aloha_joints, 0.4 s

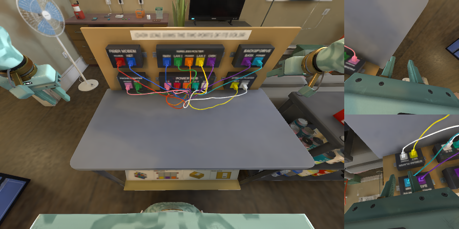R joints 130 75 -120 109 -126 60 -155, 573 -409 210, 70 1 -72, -1 100 -1, 34. L joints 80 73 -57 113 -142 123 -166, 460 399 183, 20 7 -98, -35 94 0, 34. Torso joints 307. Base. Head 0 51. Camera 153 0 477, 63 0 -78, 0 -100 0
[1.399, 1.280, -0.998, 1.977, -2.481, 2.154, -2.905, 0.31, 2.265, 1.316, -2.102, 1.908, -2.208, 1.048, -2.707, 0.31, 0.307, 0.000, 0.000, 0.000, -0.001, 0.894]

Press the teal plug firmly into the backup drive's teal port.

[1.398, 1.281, -0.997, 1.980, -2.481, 2.154, -2.902, 0.31, 2.187, 1.056, -2.076, 1.595, -2.053, 0.946, -2.729, 0.31, 0.308, 0.000, 0.000, 0.000, 0.001, 0.893]
